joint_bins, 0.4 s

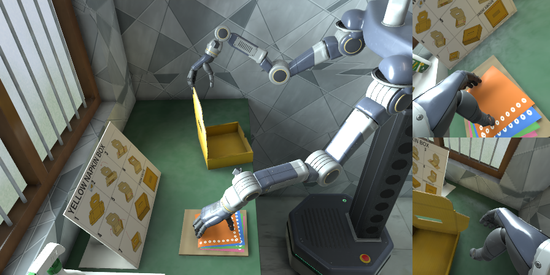R joints 2 67 5 55 15 -90 5, 689 -161 1029, -10 34 -93, 100 2 -10, 66, tips 15 6 124, 21 87 125, 4 87 126, -13 88 121, -28 90 109. L joints 27 47 4 53 14 -71 -32, 618 432 826, -7 0 -100, -100 1 7, 90, tips 15 5 124, 21 -100 125, 4 -99 125, -12 -99 121, -28 -99 105. Torso joints 573. Base. Camera 560 1091 1730, 8 -78 -62, -100 -6 -6

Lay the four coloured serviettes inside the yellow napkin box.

128 128 128 128 128 128 128 176 128 128 128 128 128 128 128 128 128 128 128 128 128 128 128 136 98 131 176 132 107 122 235 128 128 128 128 129 128 128 129 129 128 128 128 128 128 128 128 128 128 128
